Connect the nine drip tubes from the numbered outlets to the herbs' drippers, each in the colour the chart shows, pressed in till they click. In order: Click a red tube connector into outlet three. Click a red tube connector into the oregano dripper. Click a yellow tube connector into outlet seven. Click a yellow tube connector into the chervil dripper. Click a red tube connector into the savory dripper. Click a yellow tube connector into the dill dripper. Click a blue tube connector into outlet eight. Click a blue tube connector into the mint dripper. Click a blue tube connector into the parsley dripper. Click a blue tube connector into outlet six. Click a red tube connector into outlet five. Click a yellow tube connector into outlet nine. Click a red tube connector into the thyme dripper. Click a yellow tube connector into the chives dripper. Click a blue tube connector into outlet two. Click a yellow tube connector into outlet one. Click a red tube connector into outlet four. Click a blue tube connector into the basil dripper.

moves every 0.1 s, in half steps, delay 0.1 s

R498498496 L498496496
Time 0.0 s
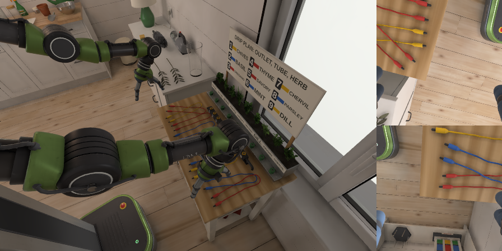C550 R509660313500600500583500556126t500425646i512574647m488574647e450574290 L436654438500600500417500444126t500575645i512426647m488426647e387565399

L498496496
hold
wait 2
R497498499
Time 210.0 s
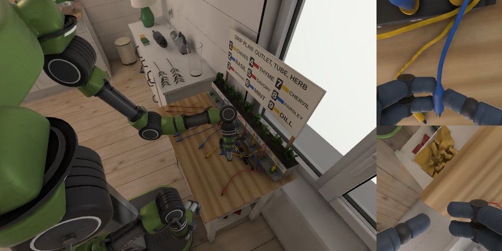C550 R493693293532587537519455587018t500482629i512517630m488517631e403645247 L532700367493600499514500401005t500511626i512489630m488489630e447653378

L489382547504496478500
L481400576507490458500
L478428609510484447500
L486448627514480450500
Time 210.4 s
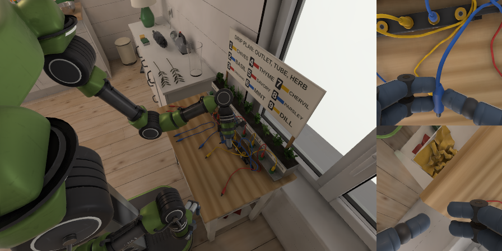C550 R493693293532587537519455587018t500482629i512517630m488517631e403645247 L531681374504600501516500401005t500511626i512489630m488489630e445654379

L510468635514480459500
L536480632515482465500
L559490616514490463500
L570496594516494458500
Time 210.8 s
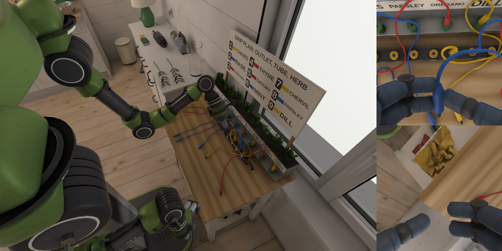C550 R493693293532587537519455587018t500482629i512517630m488517631e403645247 L532674396530595510527501404005t500511626i512489630m488489630e436657383

L570504572520498444500
L564512557525500432500
L558528546532498424500
L554544542537498424500
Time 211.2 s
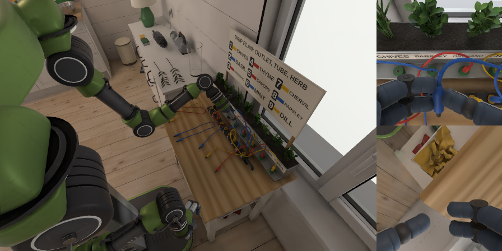C550 R493693293532587537519455587018t500482629i512517630m488517631e403645247 L546675411560577521530503405005t500511626i512489630m488489630e430658384

L540556529534500423500
L524560519530504423500
L509558509528502429500
L501556506526494439500
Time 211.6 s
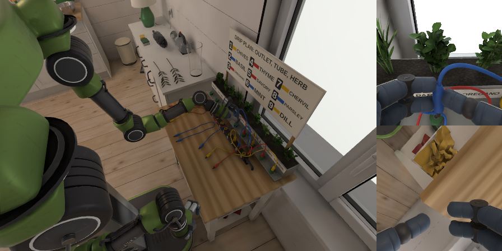C550 R493693293532587537519455587018t500482629i512517630m488517631e404645247 L554682416587539531531507405005t500511626i512489630m488489630e421660380

L497556504522490457500
L499554503515490474500
L501536502
L500518500
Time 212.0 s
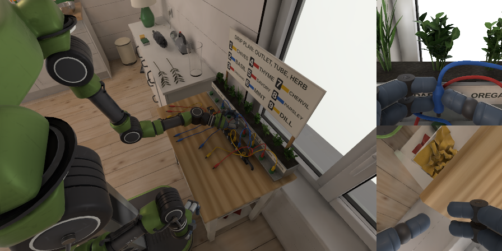C550 R493693293532587537519455587018t500482629i512517630m488517631e404645247 L555691417592513538537509408005t500511626i512489630m488489630e421661380

hold
hold
hold
hold
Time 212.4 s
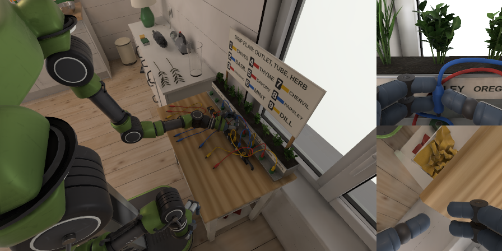C550 R493693293532587537519455587018t500482629i512517630m488517631e404645247 L555692417592511539538510408005t500511626i512489630m488489630e421661380

hold
hold
hold
L497490499499500498500
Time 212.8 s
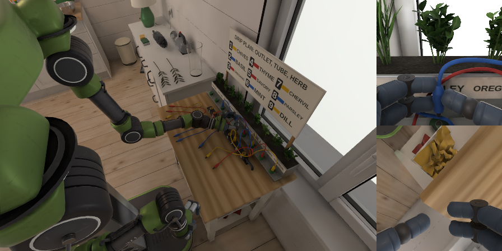C550 R493693293532587537519455587018t500482629i512517630m488517631e404645247 L555692417592512539538510408005t500511626i512489630m488489630e421661380

L495480498496500497500
L486470496
L480468492
L472476490
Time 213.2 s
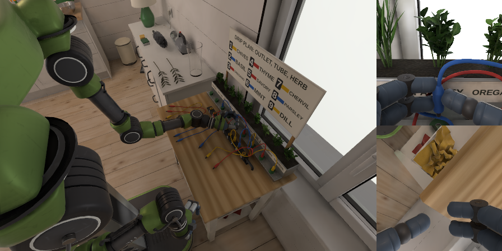C550 R493693293532587537519455587018t500482629i512517630m488517631e404645247 L554690417592511538538508408005t500511626i512489630m488489630e420661379

L468490487
L471508488
L479524491
L488530495
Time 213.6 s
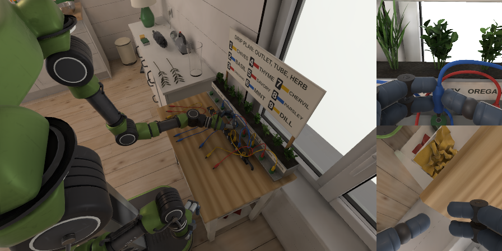C550 R493693293532587537519455587018t500482629i512517630m488517631e404645247 L550688415592511538538508408005t500511626i512489630m488489630e414661377

L496532497
L505526502
L514516506
L521508509
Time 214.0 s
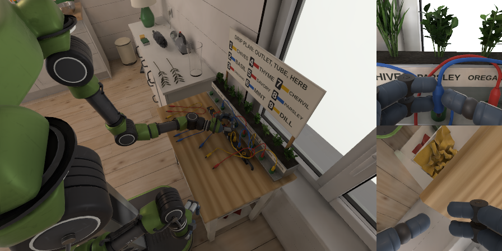C550 R493693293532587537519455587018t500482629i512517630m488517631e404645247 L549693415592511538538508408005t500511626i512489630m488489630e416661378

L523502510
L523498508
L520496508
hold
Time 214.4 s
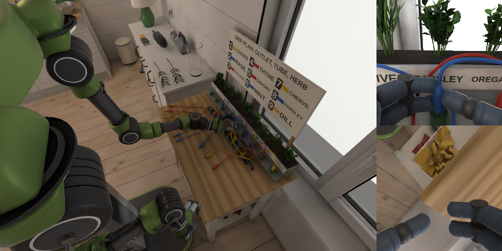C550 R493693293532587537519455587018t500482629i512517630m488517631e404645247 L553694416592511538538508408005t500511626i512489630m488489630e419661379

L504498503
hold
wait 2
L500498500501500502500
L500498500500500504500
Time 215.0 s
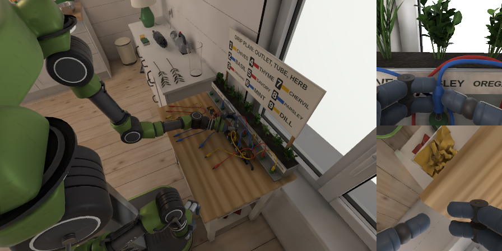C550 R493693293532587537519455587018t500482629i512517630m488517631e404645247 L554694417592511538538508408005t500511626i512489630m488489630e420661380

L500500500500500504500
L500504500
L503508501
L504508503
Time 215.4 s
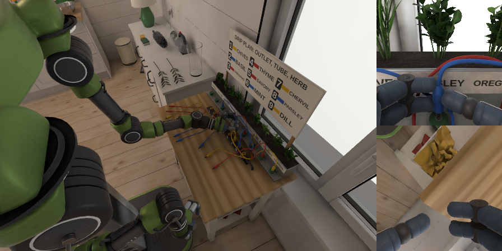C550 R493693293532587537519455587018t500482629i512517630m488517631e404645247 L554694417591513538537509408005t500511626i512489630m488489630e421661380

L504508503
L500510500
L499512498
L499510498
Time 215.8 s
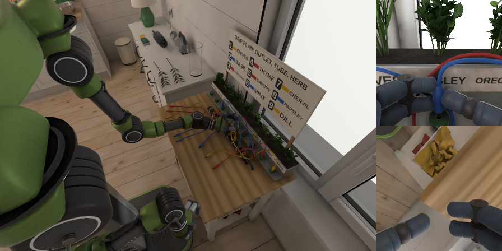C550 R493693293532587537519455587018t500482629i512517630m488517631e404645247 L555696417591513538537509408005t500511626i512489630m488489630e422660380

hold
L498506501
hold
hold
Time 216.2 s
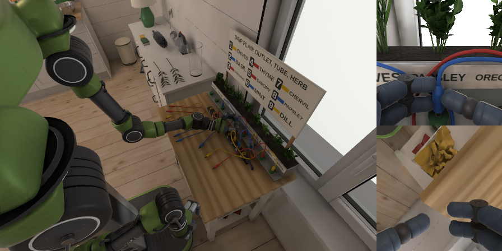C550 R493693293532587537519455587018t500482629i512517630m488517631e404645247 L555697417591513538537509408005t500511626i512489630m488489630e422660381

hold
hold
L497508499
L497512499
